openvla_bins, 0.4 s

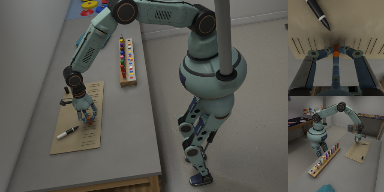R -267 107 1326, 14 76 64, 43 -63 65, 15, tips 0 -15 147, 14 8 147, -14 8 148. Base. Camera 1720, -13 -76 -64

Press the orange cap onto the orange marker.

127 124 126 128 128 128 31 128 141 118 112 119 113 143 119 112 128 128 128
